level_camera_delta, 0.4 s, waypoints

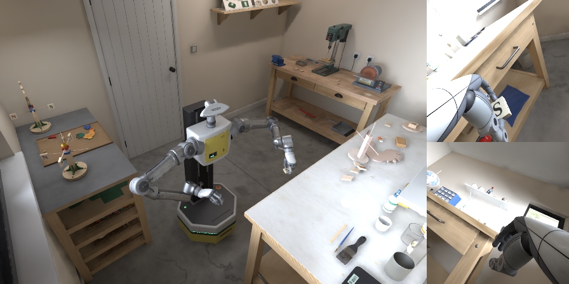R 51 1263 1067, 70 59 -40, 49 -81 -33, 23, tips 15 31 134, 25 70 135, 7 71 135, -11 43 71. L 561 1293 1402, 0 100 0, -23 0 97, 24, tips 15 -23 122, 17 -78 124, 7 -48 68, -11 -45 60. Base. Camera 2081, 0 59 81, 100 0 0

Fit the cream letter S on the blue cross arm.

R500400500500500500501t500500500i500501501m500500500r500500499 L500400500500500500485t500494499i501507498m500500500r500500500 B500500500
